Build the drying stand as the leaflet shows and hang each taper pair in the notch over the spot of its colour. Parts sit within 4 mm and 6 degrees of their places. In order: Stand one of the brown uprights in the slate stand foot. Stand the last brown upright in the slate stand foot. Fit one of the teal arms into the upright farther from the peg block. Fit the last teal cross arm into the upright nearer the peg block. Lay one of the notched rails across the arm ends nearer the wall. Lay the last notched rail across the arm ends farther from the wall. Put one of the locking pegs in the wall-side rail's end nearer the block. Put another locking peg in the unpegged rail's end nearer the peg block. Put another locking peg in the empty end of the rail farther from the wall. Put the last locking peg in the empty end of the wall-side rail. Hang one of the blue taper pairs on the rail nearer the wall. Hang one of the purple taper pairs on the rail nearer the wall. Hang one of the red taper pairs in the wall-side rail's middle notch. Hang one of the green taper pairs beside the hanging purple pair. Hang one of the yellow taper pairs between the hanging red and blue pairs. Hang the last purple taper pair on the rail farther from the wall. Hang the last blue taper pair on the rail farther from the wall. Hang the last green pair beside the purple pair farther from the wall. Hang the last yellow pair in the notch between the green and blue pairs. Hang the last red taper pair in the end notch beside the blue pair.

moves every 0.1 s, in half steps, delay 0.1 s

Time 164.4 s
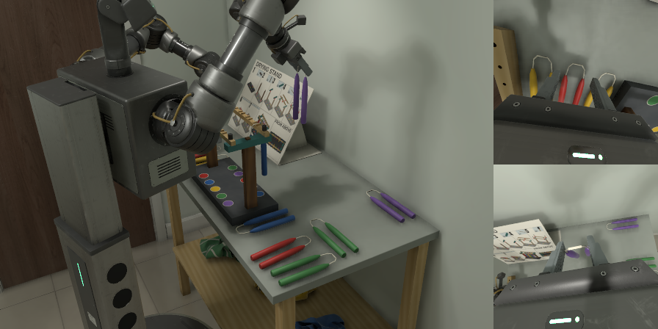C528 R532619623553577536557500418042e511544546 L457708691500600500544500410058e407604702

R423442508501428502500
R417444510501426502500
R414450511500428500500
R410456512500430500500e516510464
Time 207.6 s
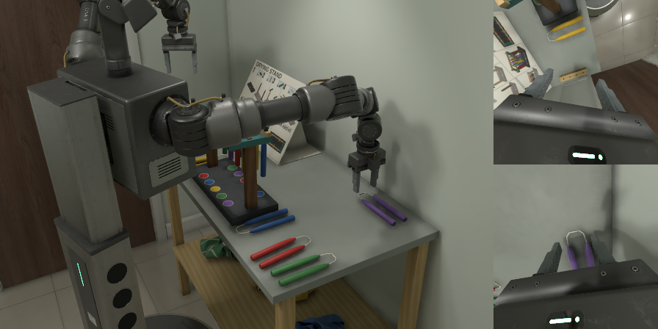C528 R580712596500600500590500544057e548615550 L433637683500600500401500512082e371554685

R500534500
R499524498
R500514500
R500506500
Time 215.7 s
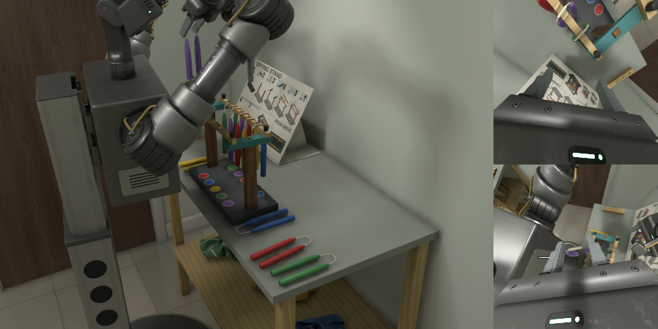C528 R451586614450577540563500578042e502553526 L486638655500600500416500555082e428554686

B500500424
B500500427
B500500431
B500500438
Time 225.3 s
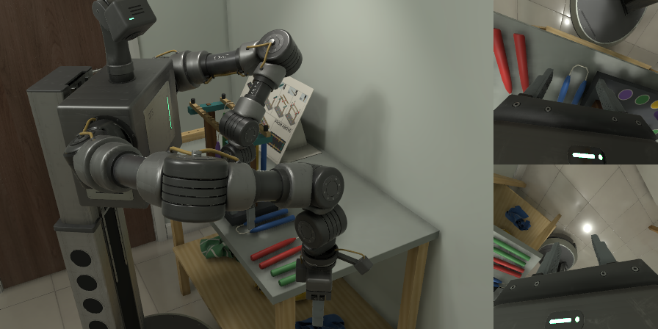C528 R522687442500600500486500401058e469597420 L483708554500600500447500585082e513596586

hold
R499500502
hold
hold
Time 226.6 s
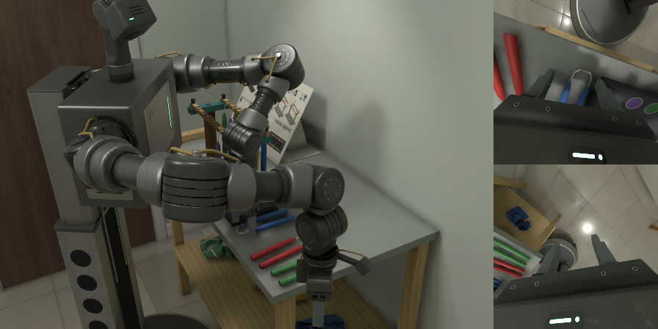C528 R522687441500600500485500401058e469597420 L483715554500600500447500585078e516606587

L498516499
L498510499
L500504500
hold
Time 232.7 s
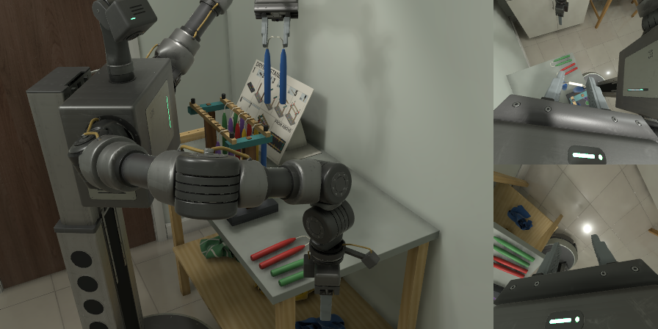C528 R528687447500600500490500401058e476597424 L509585572492577437401500512042e479558669

L499500504500498500500 B500500563
B500500569
R500500500 L498498501 B500500574
R501500502500498500500 B500500575
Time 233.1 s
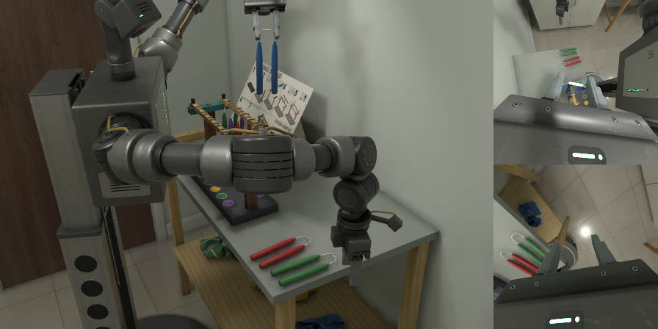C528 R546687474500600500509500400058e500597440 L504585593505577436400500493042e457559681

B500500573
B500500571
B500500565
B500500558
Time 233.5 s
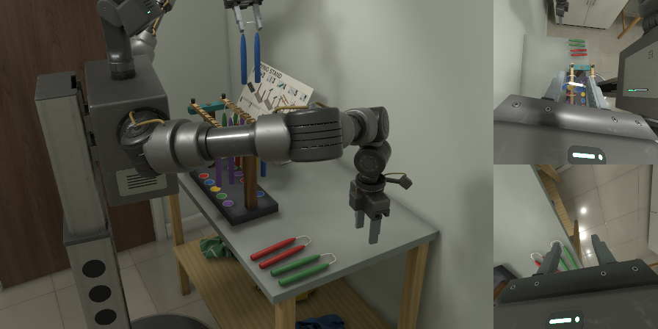C528 R561687509500600500532500405058e523597466 L493585616519577439404500471042e427559691

R499498496 B500500548
B500500537
L501500496 B500500525
R501502496 B500500512
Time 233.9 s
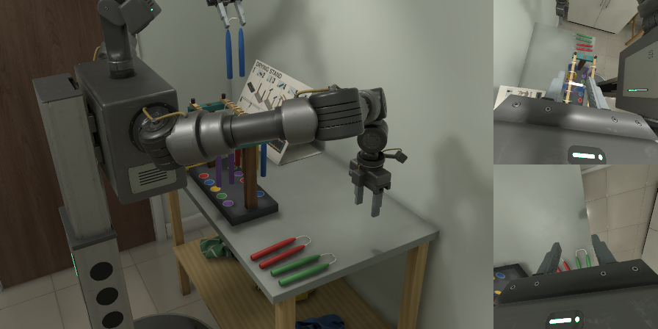C528 R567687534500600500546500411058e536597485 L483585629528577443410500456042e406559693

R501502496500502500500 L503500495500502500500 B494500502
B480500499
B465500499
R490492495501500498500 B454500499
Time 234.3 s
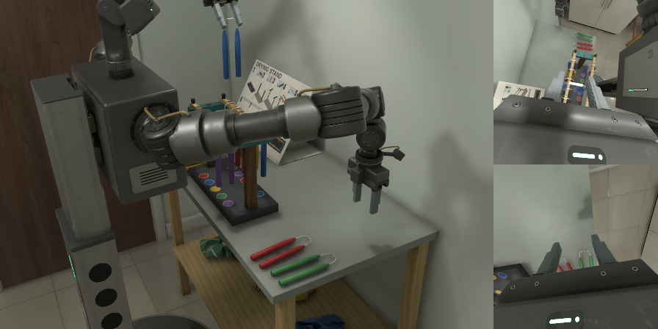C528 R565688536499600499547500412058e534597487 L480586629528577443411499455042e401559691

B451500499
L489494497 B455500500
B467500500
R510508505 B483500500
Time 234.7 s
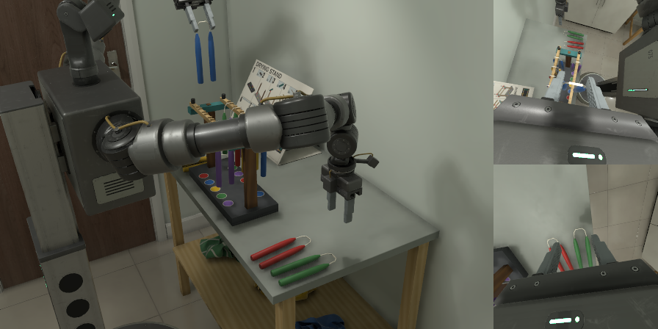C528 R545686525501600500547500412058e516597476 L459584618529577443411501455042e383558682

hold
hold
hold
hold
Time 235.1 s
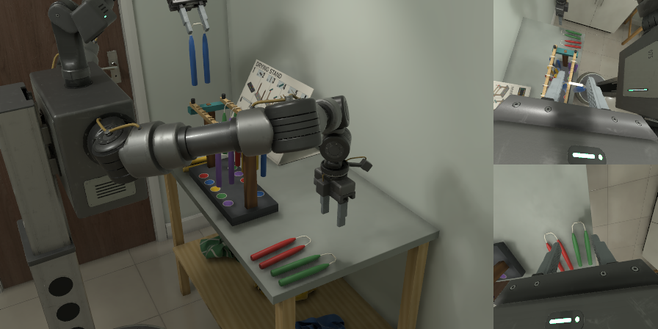C528 R543688523500600500547500412058e512597474 L458586617529577443411500455042e379559680

hold
hold
hold
L503508503
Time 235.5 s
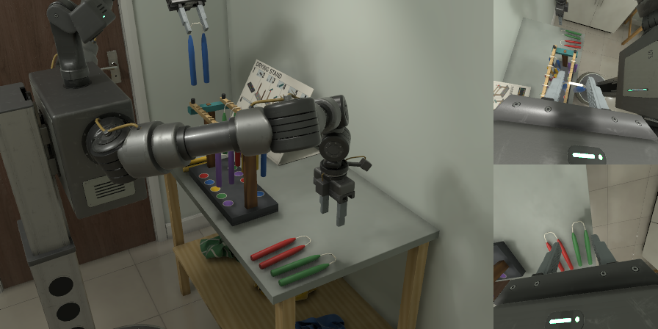C528 R542687523501600500547500412058e512597474 L457585617529577443411500455042e379558680

L500514500
L496532499
L496550501
L499564504
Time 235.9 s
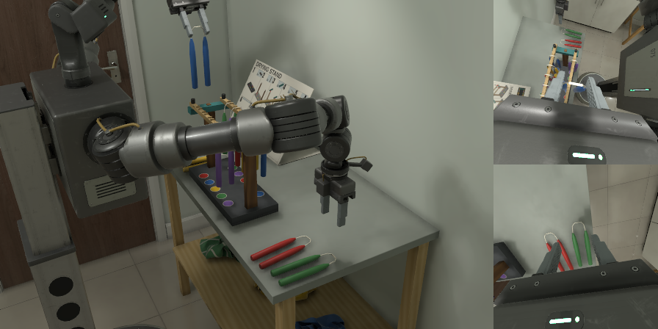C528 R542687523500600500547500412058e513597474 L457589617529577443411500455042e379561682

L499568504
L499554502
L498534501
L498520499
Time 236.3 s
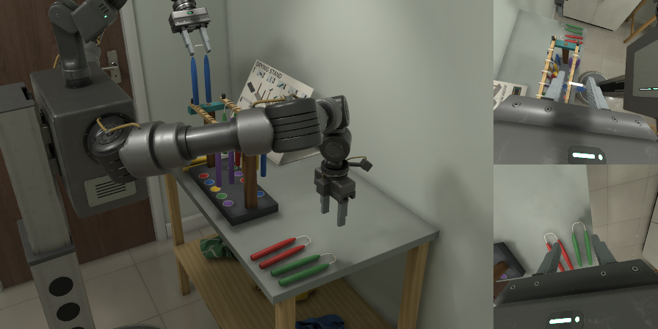C528 R543687523500600500547500412058e512597474 L457602618529577443411500455042e380568687

L499512498
hold
hold
hold
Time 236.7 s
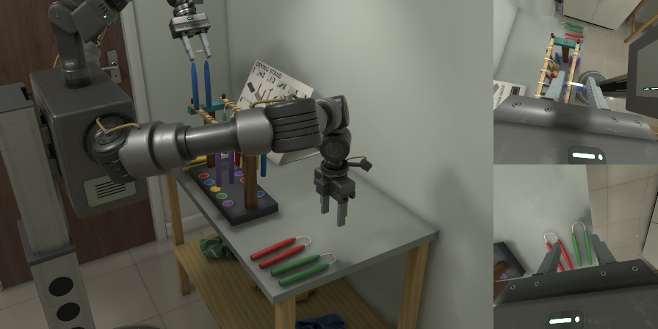C528 R542687523500600500547500412058e512597474 L457606618529577443411500455042e380570688

hold
hold
hold
L499502498
L501508496502500499500
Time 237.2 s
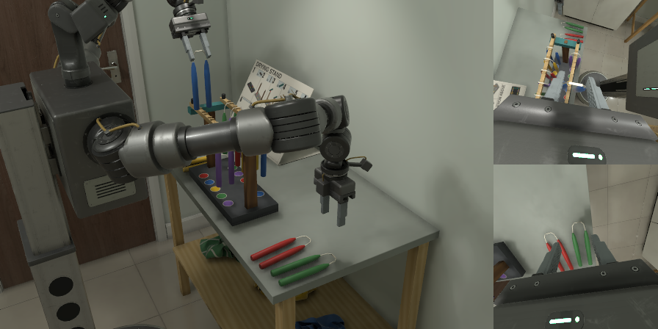C528 R542687523500600500547500412058e513597474 L457606618529577443411500455042e380569688

L502522493501502498500
L502536491501502498500
L499552496
L498562501e503524511
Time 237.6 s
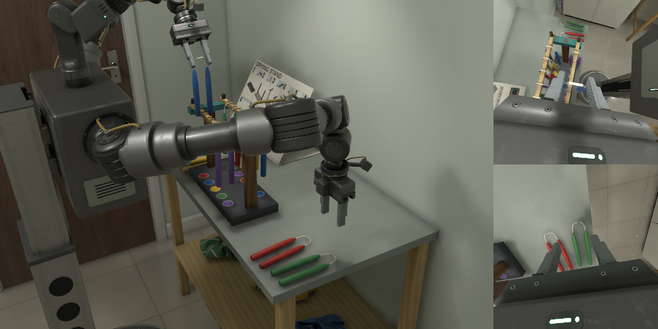C528 R542687523500600500547500412058e513597474 L457611616529577444410502456042e382571688

L498580501e506530515
L498594501
L500600500
L500600500
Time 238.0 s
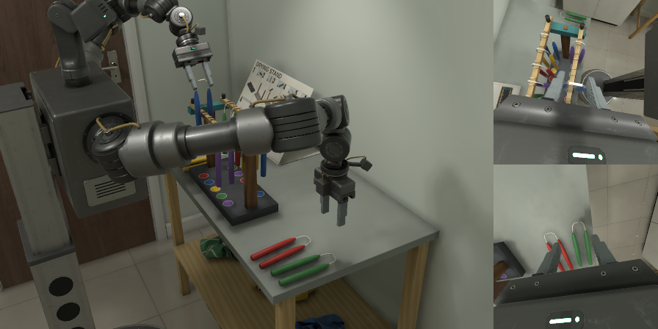C528 R542687523500600500547500412058e513597474 L457630616529577444410502456042e384579692

L498598501
L498592501e516544510
L498568501
L498540499
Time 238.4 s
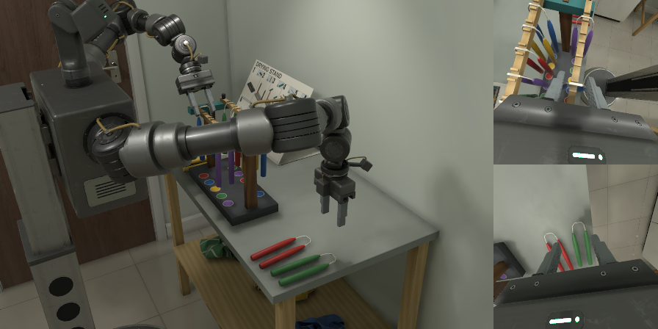C528 R542687523500600500547500412058e513597474 L457651616529577443410502456042e388590695

L500520500
L500512500
hold
hold
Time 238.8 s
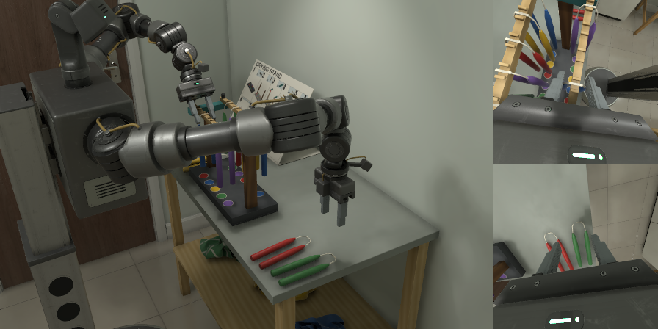C528 R542687523500600500547500412058e512597474 L457655616529577444410502456042e389593696

L500500500
hold
hold
L500500500500500500516
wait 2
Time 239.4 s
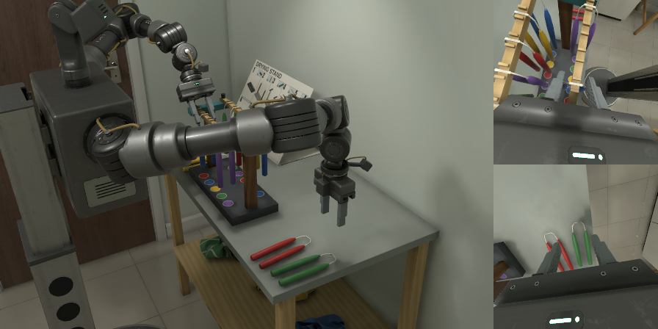C528 R542687523500600500547500412058e512597474 L457655616529577444410502456042e389593696

hold
hold
hold
hold
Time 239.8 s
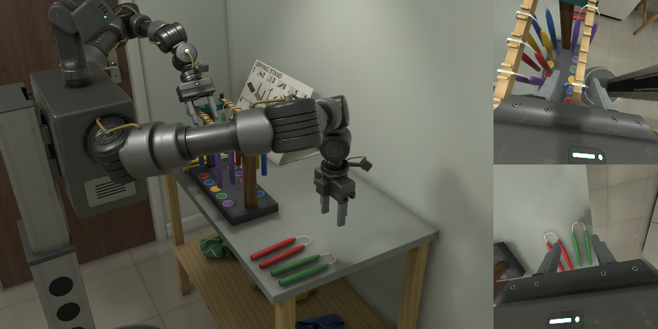C528 R542687523500600500547500412058e512597474 L457655616529577444410502456058e389593696

hold
hold
hold
R500506500 L497496503
R498516499 L496490507
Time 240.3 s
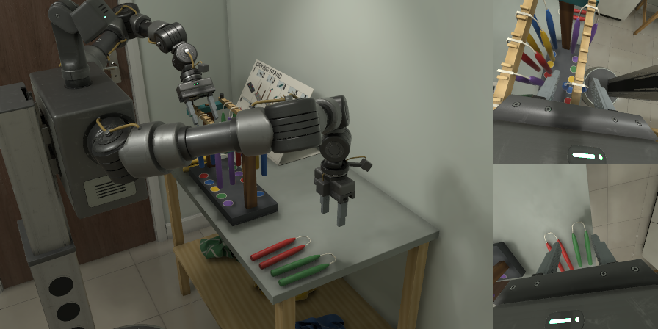C528 R542687523500600500547500412058e512597474 L457655616529577444410502456058e389593696

R497536497 L492480515
R496554495500502500500 L488470522
R494564495 L484462530502500501500
R495564497 L480456539505500503500
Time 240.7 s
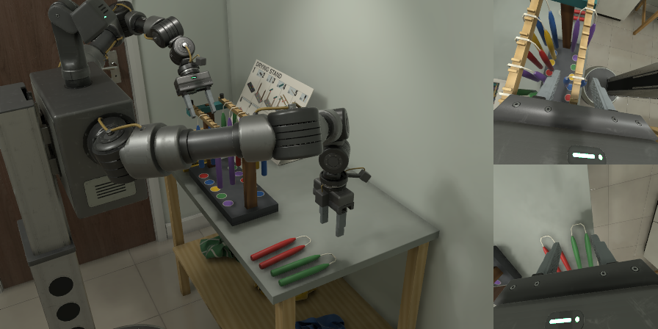C528 R542696523500600499546499411058e513601474 L455650620529577444410502456058e385592697

R497552497 L469452564512492507500
R499536498 L461454587519482513523e440458495
R498522501 L459468602522468516500e443460492
R499512502 L464490609525456520500e456470492
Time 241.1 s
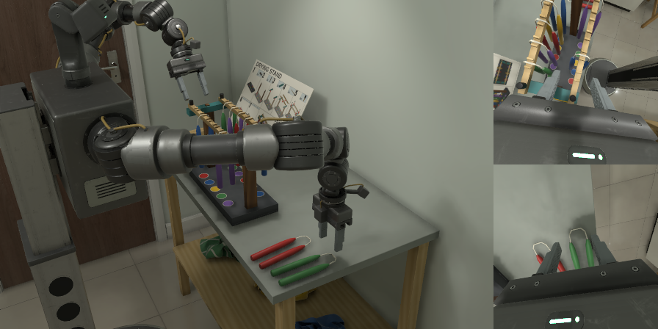C528 R541707522500600499546500411058e515608475 L449641636529584455415501448059e373585697

L471516607523448522500e474482495
L482536601519444521500e489494499
R502500499 L495554593514438519500e503506503
L504568582508436514500e514518506
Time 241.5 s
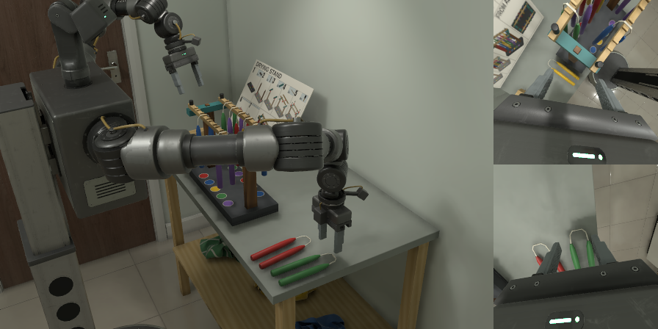C528 R541708522500600500546500411058e515609476 L444645658529594479441500419081e366582696

L517582570505434509500e524528510
L528590558503434503500
L537596545502434501500
L544598535502436499500
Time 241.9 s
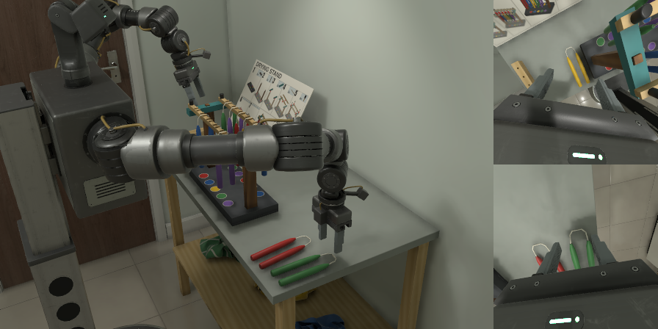C528 R541708522500600500546500411058e515609476 L448662672529596495486499401081e371588698

L549602523502440499500
L550608514502442499500e587540491
L550612508502446499500
L544610501501454498500
